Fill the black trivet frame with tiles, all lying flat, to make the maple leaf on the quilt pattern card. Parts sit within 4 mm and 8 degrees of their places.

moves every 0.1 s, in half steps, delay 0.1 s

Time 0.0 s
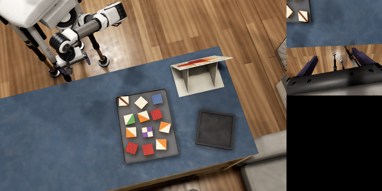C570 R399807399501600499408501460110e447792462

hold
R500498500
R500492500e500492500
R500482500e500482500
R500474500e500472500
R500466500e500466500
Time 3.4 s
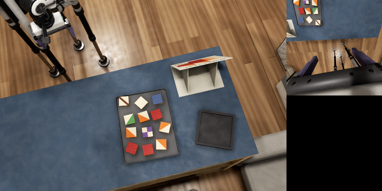C570 R400741399501600499408501460110e446726462

R500458500e502456500
R500462500e504458500
R500472500e504464502
R500480500e502476502
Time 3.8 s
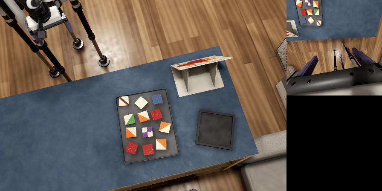C570 R399733399501600499408501460110e447718462

R500488500e500488500
hold
R500498500
hold
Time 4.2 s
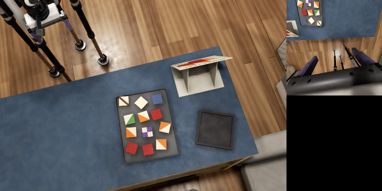C570 R399731399501600499408501460110e447717462

hold
B501501499
B505505497
B511511494
B517517490
B523522486
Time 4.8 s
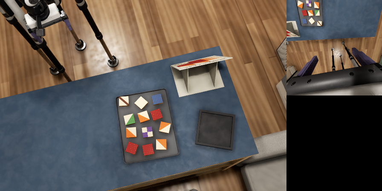C570 R401731398502600499408501461110e449717462

B528527483
B533532480
B537536478
B541539476
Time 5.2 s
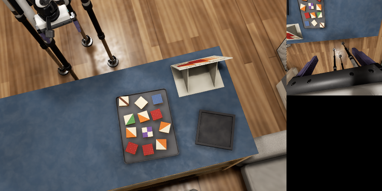C570 R410731397501600499406501465110e461717458

B544541474
B546543473
B547544472
B548545472
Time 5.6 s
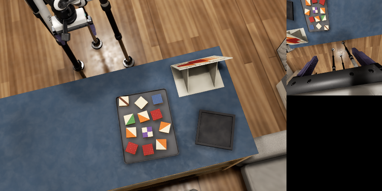C570 R425731393501600499404501472110e480717451

B547544472
B546543473
B544541474
B541539475
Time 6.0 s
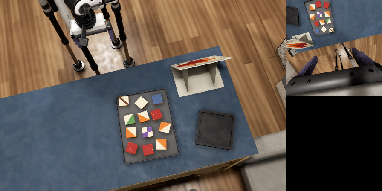C570 R444731387501600499402501480110e505717438

B537536477
B533532480
B529528483
B523522486
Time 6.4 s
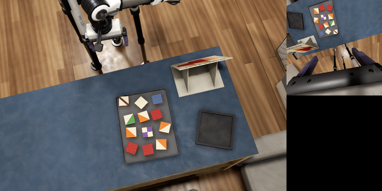C570 R454731383501600499401501486110e517717432

B517517490
B511511493
B506506497
hold
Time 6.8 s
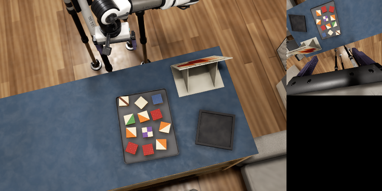C570 R461731380501600499401501489110e525717427

hold
hold
hold
hold
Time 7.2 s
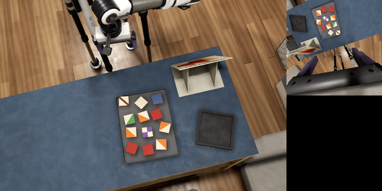C570 R461731380501600499401501489110e525717427

R480488482495500513460
R456474465491498527460
R428450445487500548460
R411430437485500562460
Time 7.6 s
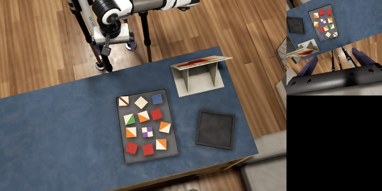C570 R457729377493600496401492489106e524717425

R403410438487502570469
R406396448492506571500
R415386461498510573500
R429382473504514574500e475540438
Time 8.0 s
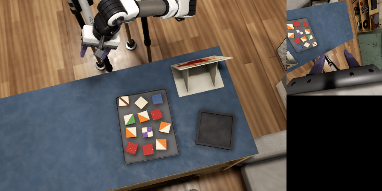C570 R439712365450586489414450493060e521721415

R446382486510520571500
R459384494513524569500
R476390503519530566500
R491398509521534564500
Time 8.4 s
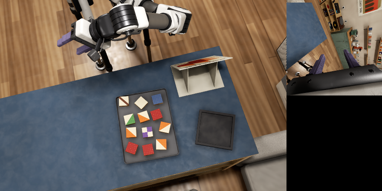C570 R428688362415553502447415497060e515728403

R509410509523538560500
R521420510524542558500
R533432509524548554500
R543446505524550552500
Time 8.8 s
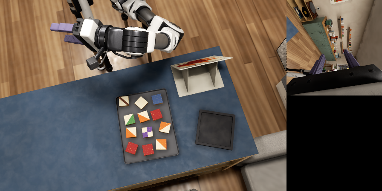C570 R429670364406513531484402491060e506737393

R552460498521552550500
R562474493519552550500
R567488489517554550500
R571502484515556549500
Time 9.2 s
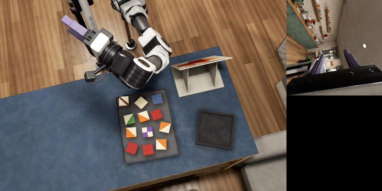C570 R439661364424476561512403477060e495746383

R574518474513556549500
R575532468512554551500
R576548462510552553500
R576562458508552553500
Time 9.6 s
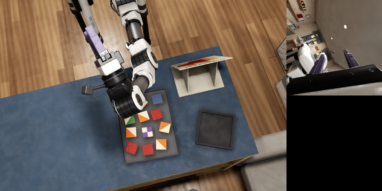C570 R454663359464450578532414460060e482758376

R571578452504550556500
R565592449504548558500
R558606445504546560500
R553616446505544562500
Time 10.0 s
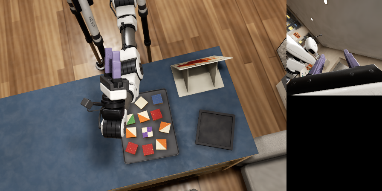C570 R470681348518442579546434441060e463771373

R545626449503538562500
R535630454503534562500
R528636459504532560500
R520638464504530560500
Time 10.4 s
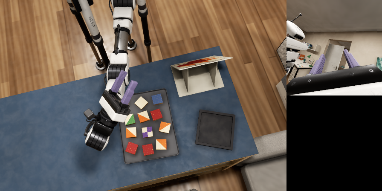C570 R479706337559456567552457426060e450781375

R515642468504526560500e435544517
R509640473502524560500e420532523
R504642479502522558500e407528530
R498642484502520558500e407520534
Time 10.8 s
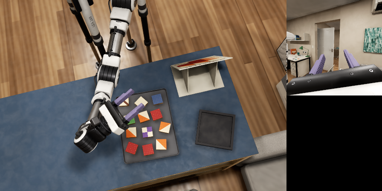C570 R482731331581479555551477417060e440788378

R495644492500518556500e414520537
R494644499500518556500e418516539
R493644507498516557500e422514543
R491642513496514555500e426508544
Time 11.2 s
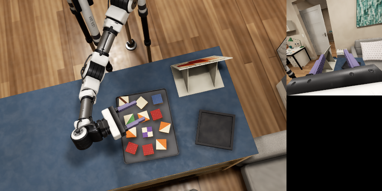C570 R481760329589512543544497410060e422792385

R490642521492512553500e432512545
R489640527489510551500e445522546
R490636537485506548500e455536549
R491632547483504544500e459542553
